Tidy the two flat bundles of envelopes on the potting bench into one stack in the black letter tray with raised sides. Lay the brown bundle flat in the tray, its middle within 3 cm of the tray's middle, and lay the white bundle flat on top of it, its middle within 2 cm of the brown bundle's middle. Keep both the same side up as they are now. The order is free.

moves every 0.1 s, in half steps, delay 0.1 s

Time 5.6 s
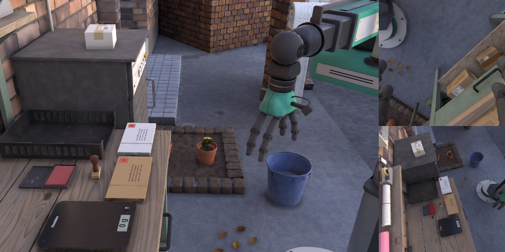C528 R556616450500600500429500430126t518426647i518574647m482574647r482426647e573554468

hold
R493500503496502502500
R480500509490504506500
R463498516482508510500
R448494520475512513500
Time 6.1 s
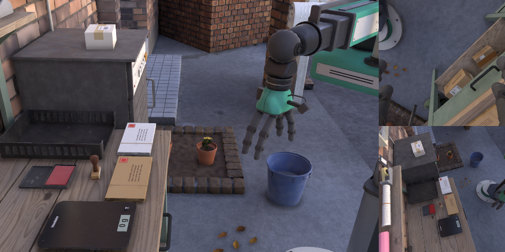C528 R551615451496600493426492433126t518426647i518574647m482574647r482426647e571554473

R438490524471516514500
R435486525471516512500
R432482524470514511500
R430480525469514509500
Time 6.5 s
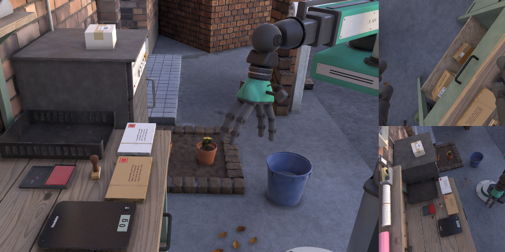C528 R536612455485595471421472446126t518426647i518574647m482574647r482426647e565554488

R428476526469516504500
R425474527468516501500
R420472527467514499500
R419470530467512494500
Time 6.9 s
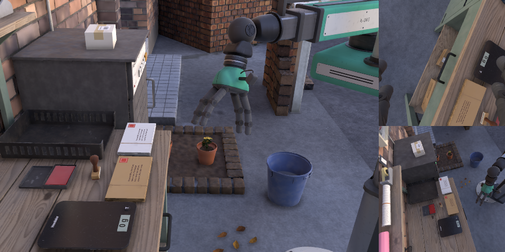C528 R519606460481585451416460464126t518426647i518574647m482574647r482426647e553554502

R417470529468512492500
R413468530469514489500
R411470531471512484500
R409470532473510481500
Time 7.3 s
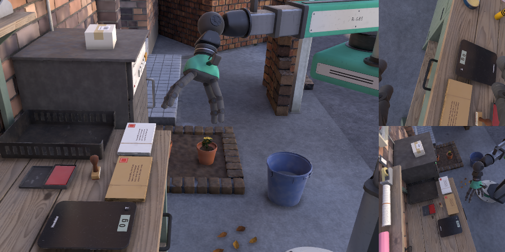C528 R500599466483573434409463482126t518426647i518574647m482574647r482426647e534554515

R405472531476510480500
R405476531479510476500
R404480530482510473500
R402482530484508472500
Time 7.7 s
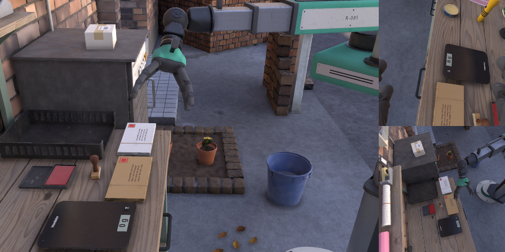C528 R479594473490564424403478494126t518426647i518574647m482574647r482426647e509554525

R410486529489506474500
R424492525494506476500
R441496519496506480500
R455498512498504486500
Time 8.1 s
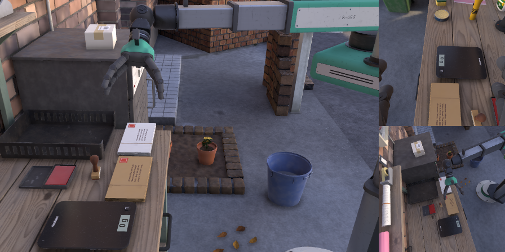C528 R462591478498561420400496499126t518426647i518574647m482574647r482426647e488554531

R473500509499502492500
R491500504
hold
hold
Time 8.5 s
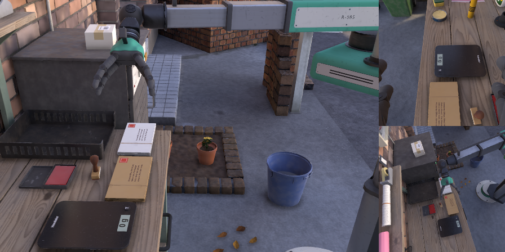C528 R459591479500560420400500500126t518426647i518574647m482574647r482426647e483554532

hold
R500504500
R500510500
R498518501e500518500
R498528501e499526498
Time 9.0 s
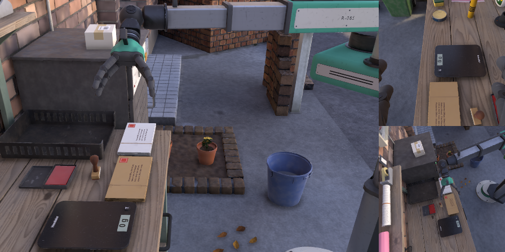C528 R459593479500560420400500500126t518426647i518574647m482574647r482426647e483556532

R500538500e499536498
R500546500e501542497
R500552500e500544496
R500556500e500544494
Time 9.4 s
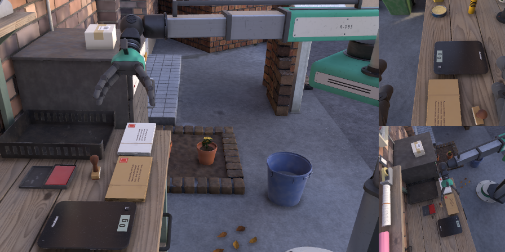C528 R458601479500561421400500500126t518426647i518574647m482574647r482426647e483565532

R500554500e500542496
R500552500e499542498
R500550500e499542498
R500548500e499542498
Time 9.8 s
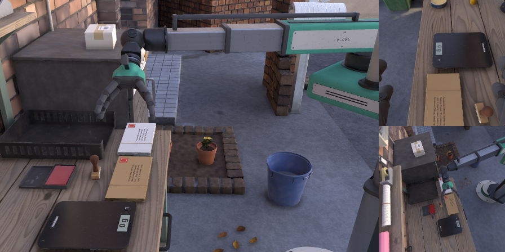C528 R458612479500562421400500500126t518426647i518574647m482574647r482426647e483575531

R500548500e500542500
R500552500e499542498
R500552500e499542498
R500550500e499542498
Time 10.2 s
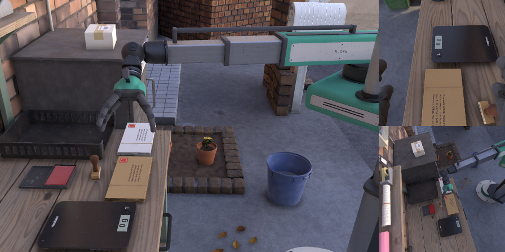C528 R458622479500562421400500500126t518426647i518574647m482574647r482426647e483585531

R500550500e500542500
R500550500e500542500
R500552500e499542498
R500548500e500542500
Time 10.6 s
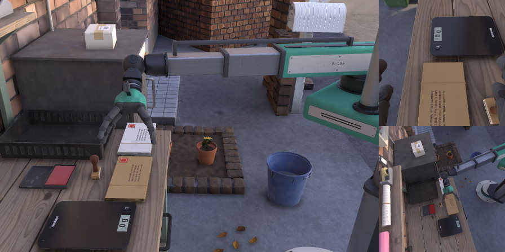C528 R458632479500562421400500500126t518426647i518574647m482574647r482426647e483595531

R500548500e500542500
R500550500e499542498
R500552500e499542498
R500550500e499542498
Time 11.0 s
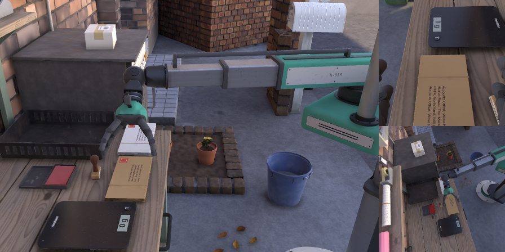C528 R459642479500562421400500500126t518426647i518574647m482574647r482426647e483605531

R500548500e500542500
R500544500e499542503
R500536500e500542504
R500526500e499530503
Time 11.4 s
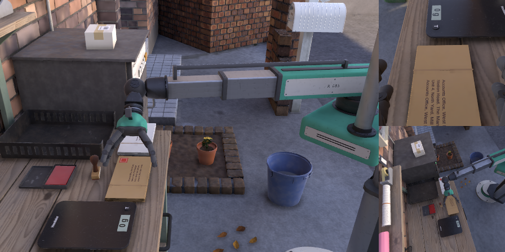C528 R458652479500561421400500500126t518426647i518574647m482574647r482426647e483615532

R500514500e500514500
hold
hold
R498508501506500500500
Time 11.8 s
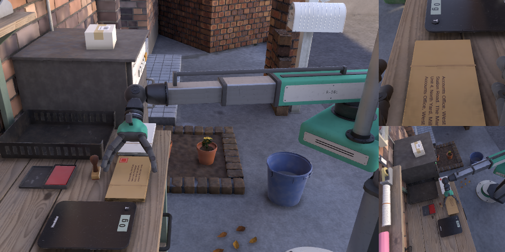C528 R458654479500560420400500500126t518426647i518574647m482574647r482426647e483617532

R496518502511502500500
R498520501513502501500
R500520500513500501500
R500518500513500499500
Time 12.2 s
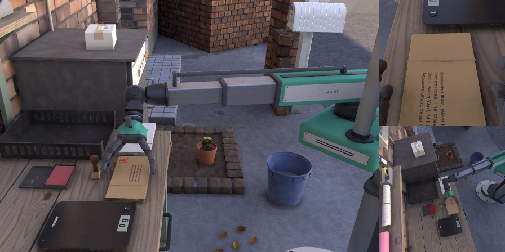C528 R458658479499566425400499501126t518426647i518574647m482574647r482426647e483617529

R500512500508500499500
R502506499504500500500
hold
hold
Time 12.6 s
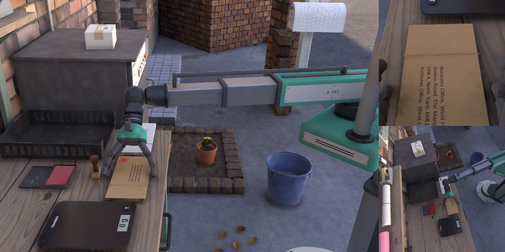C528 R458660479499570429400500501126t518426647i518574647m482574647r482426647e483617528

hold
Rt500499499i500501499m500499500r500501500
Rm500486504r500514504
Rt500500499i500500499
Rt500502500i500498500m500486504r500514504
Rm500487503r500512503
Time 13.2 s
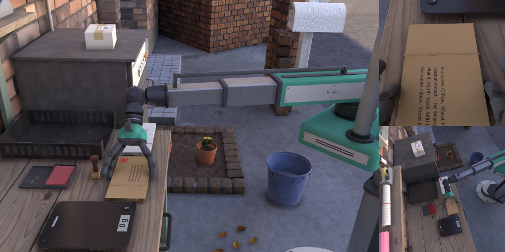C528 R458660479499570429400500501126t518427646i518573646m482563650r482437650e483617528

Rt500503500i500497500m500486503r500514503
Rt500503500i500497500
Rt500505500i500497500
Rt500506500i500496500
Rt500507500i500495500
Ri500495500
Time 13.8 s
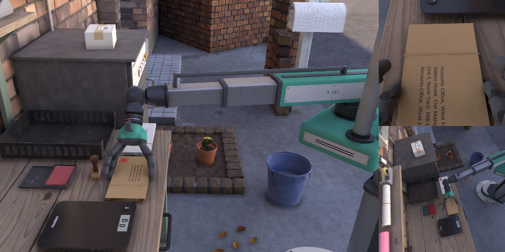C528 R458660479499570429400500501117t518434646i518567646m482563650r482437650e483617528

hold
R499498498
R499490498e497490499
R500476500e498476501
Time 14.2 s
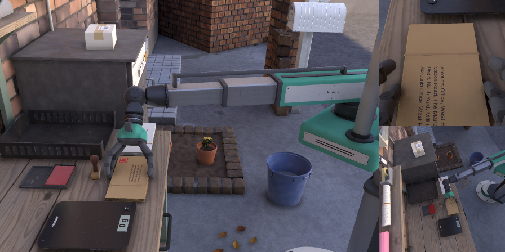C528 R458660479499570429400500501110t518438646i518563646m482563650r482437650e483616527

R501460502e499464503
R500448500e500456504
R500442500e498456505
R500446500502500499500e500456504
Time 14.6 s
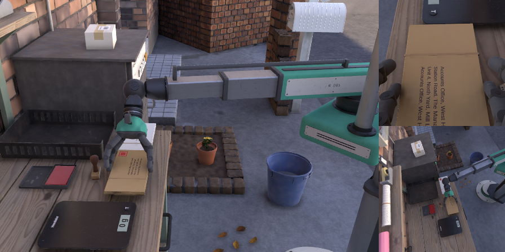C528 R458651479499569428400500501110t518438646i518563646m482563650r482437650e483607528

R500450500e498458501
R500452500e500458500
R500456500e499458498
R500466500e500460496
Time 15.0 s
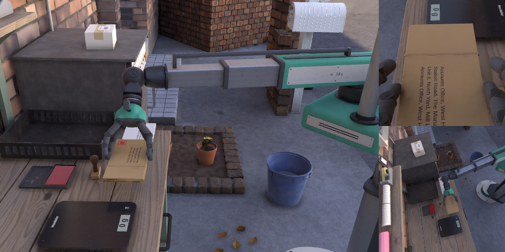C528 R458641479499569428400500501110t518438646i518563646m482563650r482437650e483597528

R500482500e500478496
hold
hold
hold
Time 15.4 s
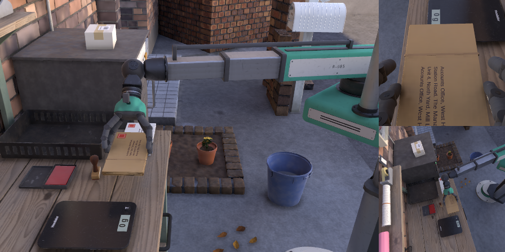C528 R458637479499570429400500501110t518438646i518563646m482563650r482437650e483594527

hold
R483500516500512500500
R462500533500524500500
R442500553500538500500
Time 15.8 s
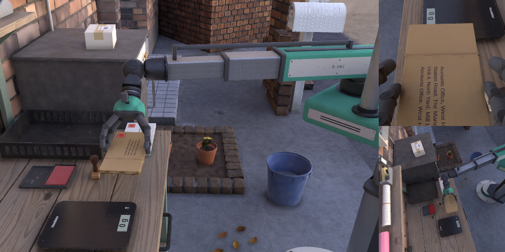C528 R454637483493570429400500510110t518438646i518563646m482563650r482437650e483594530

R427500563502550499500
R421500570502554499500
R418502569500554500500
R418502569501554502500
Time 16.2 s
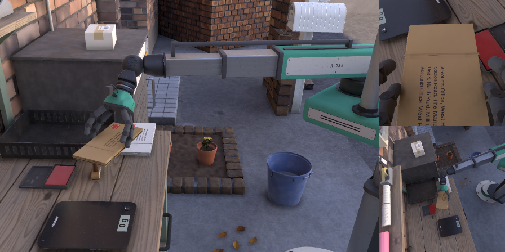C528 R436638497467571437412501547110t518438646i518563646m482563650r482437650e481594539

R418500569501554502500
R420500568502554499500
R418502569502556499500
R418500567502556499500
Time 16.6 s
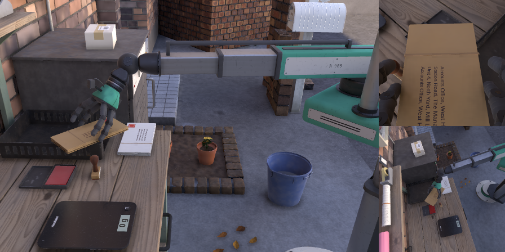C528 R417638513445571456438500579110t518438646i518563646m482563650r482437650e476594542

R418500567502554499500
R418500567500554500500
R419500566500554500500
R429500558503548501500
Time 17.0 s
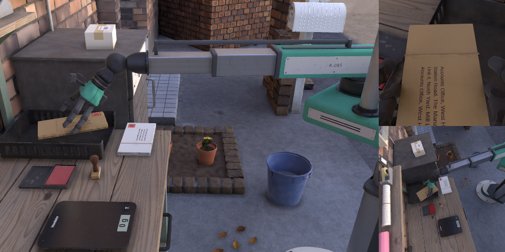C528 R398638528432571482475501597110t518438646i518563646m482563650r482437650e464594542

R438502548503540501500
R454502535500530500500
R468500527500522500500
R484498513
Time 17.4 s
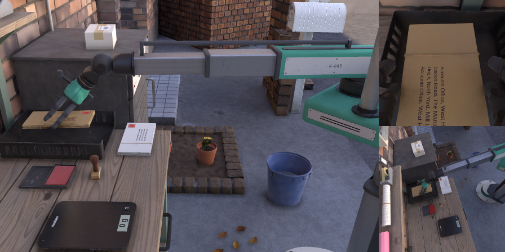C528 R387638537430571499499500600110t518438646i518563646m482563650r482437650e455594540

hold
hold
hold
R500500500
R500508500e499508498
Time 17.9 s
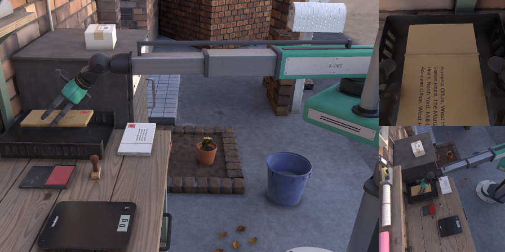C528 R386638538430571500500500600110t518438646i518563646m482563650r482437650e454594540

R501524502e499522498
R500540500e497536499
R500552500e495544498
R500558500e493544499
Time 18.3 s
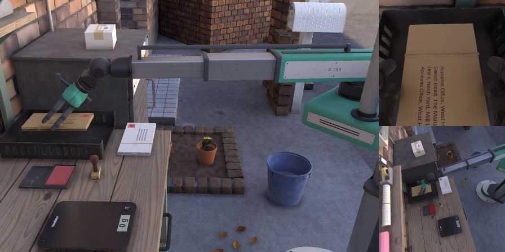C528 R386644538430571500500500600110t518438646i518563646m482563650r482437650e454602540

R500556500e495544498
R500550500e499542498
R500546500e502542499
R500538500e506542498
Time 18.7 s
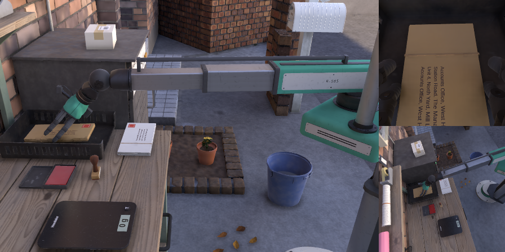C528 R386655538431572500500500600110t518438646i518563646m482563650r482437650e453612540

R500522500e506528498
hold
hold
R500500500
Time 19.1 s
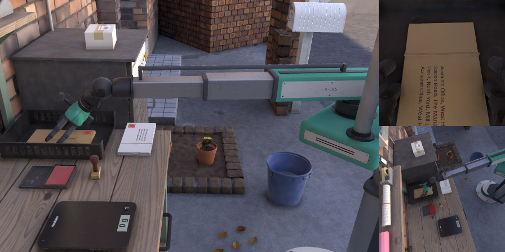C528 R386659538430571500500500600110t518438646i518563646m482563650r482437650e454615540

hold
Ri500499500
Rm500494501r500506501
Ri500501500m500501500r500499500
Rt500498500i500502500
Rt500496500i500504500
Rt500495500i500505500
Rt500493501i500510500m500503499r500497499
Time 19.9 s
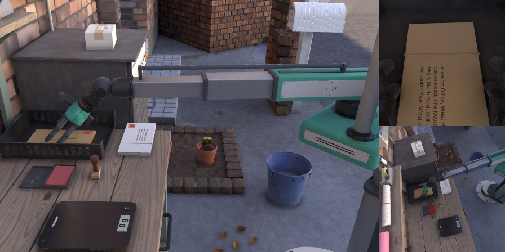C528 R386659538430571500500500600117t518434646i518567646m482565650r482435650e454615540

Rm500507498r500493498
Rt500495500i500504500m500508497r500492497
Rt500497500
Rr500496499
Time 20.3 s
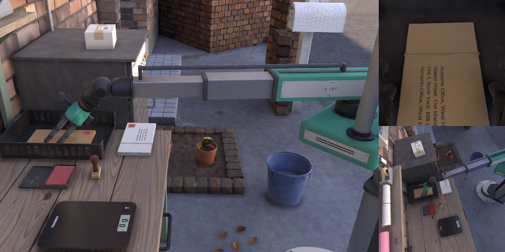C528 R386659538430571500500500600126t518427647i518574646m482572647r482428648e454615540

R500494500t500499500m500502499r500498499
R500480500e499480498
R500466500e499466498
R500460500e499460498
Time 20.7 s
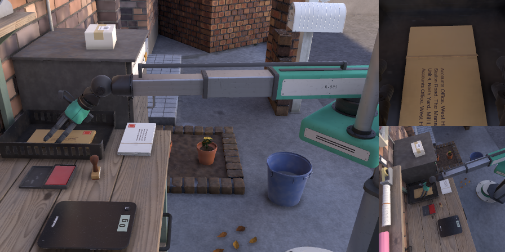C528 R386655538430571500500500600126t518426647i518574646m482574647r482427647e454611540

R500466500r500499500e499464498
R500480500e499480498
hold
hold
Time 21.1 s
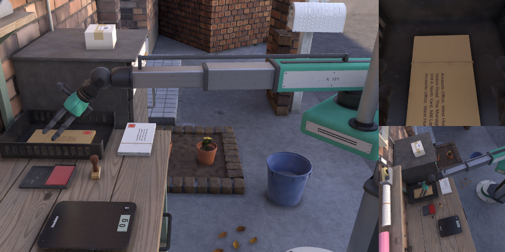C528 R386650538430571500500500600126t518426646i518574646m482574647r482426647e454606540

hold
hold
R514494507500498504500
R530488514501494508500
R556490515500488506500
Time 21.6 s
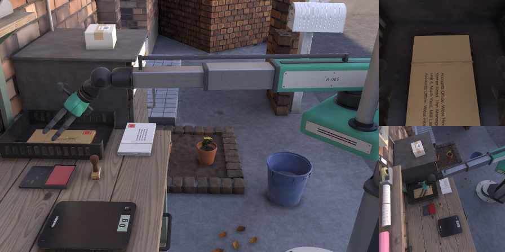C528 R388649539428570499499500600126t518426647i518574646m482574647r482426647e458606542

R577498513501480502500
R593504511500470496500
R599510508500462494500
R591506501500456496500
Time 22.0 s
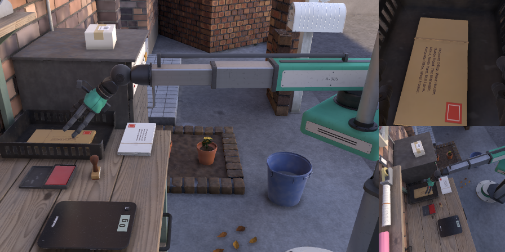C528 R406649541430570486481500598126t518426647i518574646m482574647r482426647e476606553

R581502492501452497500
R572504489501452497500
R564504488501452497500
R561504485501450497500
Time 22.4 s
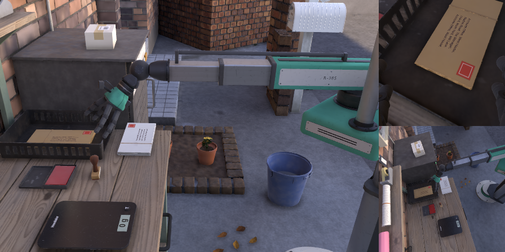C528 R424650539440571464448500585126t518426647i518574646m482574647r482426647e486606563

R558506484501450497500
R557506487503452497500
R553508486505452496500
R550508485505452496500
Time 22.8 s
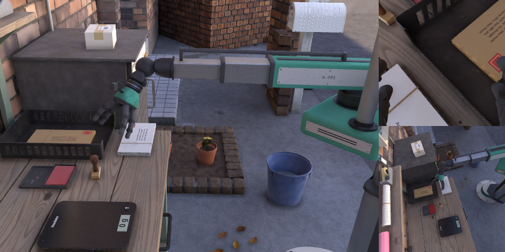C528 R438651536459573446420500560126t518426647i518574646m482574647r482426647e488606568

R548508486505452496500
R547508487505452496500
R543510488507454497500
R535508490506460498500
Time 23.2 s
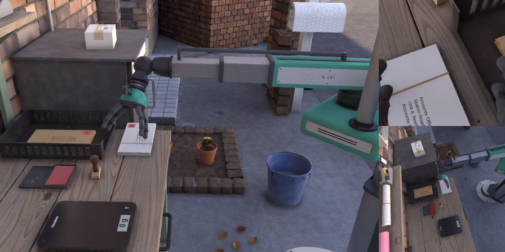C528 R449653533482576438404500527126t518426647i518574646m482574647r482426647e485606569

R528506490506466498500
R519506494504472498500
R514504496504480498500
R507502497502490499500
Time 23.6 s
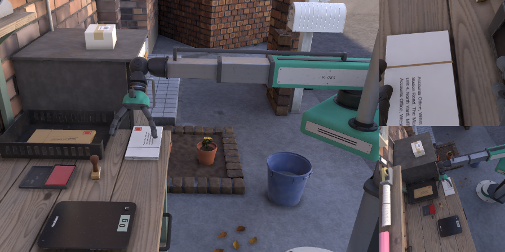C528 R455655531498579438400500503126t518426647i518574646m482574647r482426647e481606568

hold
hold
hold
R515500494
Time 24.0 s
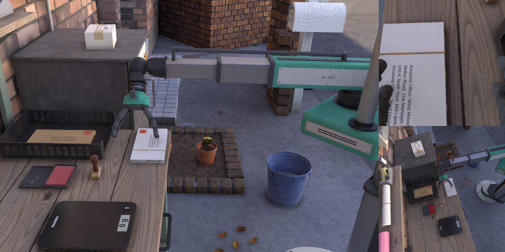C528 R456655531500579439400500501126t518426647i518574646m482574647r482426647e481606567

R529500486
R540500481
R543500480
R538500482
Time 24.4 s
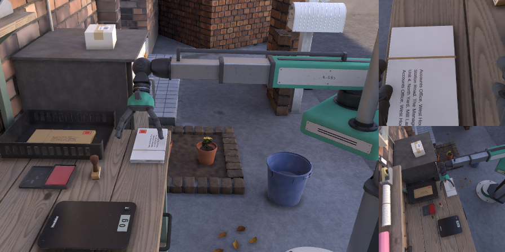C528 R463655528500579439400500501126t518426647i518574646m482574647r482426647e489606564

R525500487
R511500495
R504500498
hold
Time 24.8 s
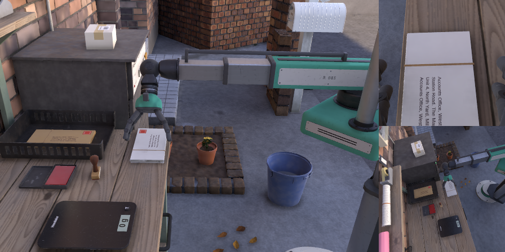C528 R467655525500579439400500501126t518426647i518574646m482574647r482426647e493606563

hold
R503510503509498501500
R506520504516498502500
R504522505520498500500
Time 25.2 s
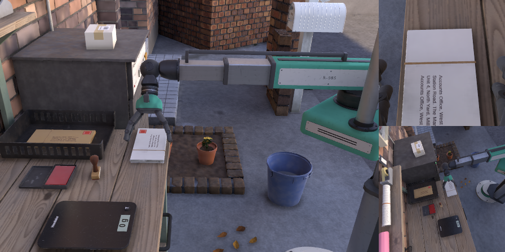C528 R468657526500582443400500500126t518426647i518574646m482574647r482426647e493606561

R501520508519500499500
R500516506515500500500
R500510504512500502500
R501506502506500500500
